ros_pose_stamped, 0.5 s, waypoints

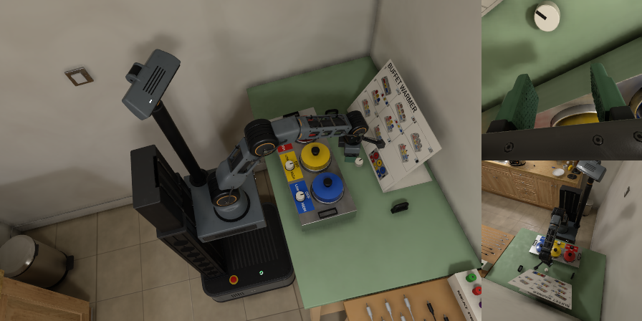R 567 25 968, -2 0 -100, -33 -94 0, 58. Base. Camera 221 -650 2240, -5 51 -86, 97 -20 -17
pose: {position: {x: 0.5671, y: 0.0245, z: 0.9677}, orientation: {x: -0.985, y: 0.170, z: 0.009, w: 0.001}}
gripper: {position: 0.0585}
base: {forward: 0.0000, left: 0.0000, turn_left: 0.000}

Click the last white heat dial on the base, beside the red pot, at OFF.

pose: {position: {x: 0.6106, y: 0.0205, z: 0.9101}, orientation: {x: -0.986, y: 0.164, z: 0.004, w: -0.001}}
base: {forward: 0.0001, left: 0.0000, turn_left: 0.000}
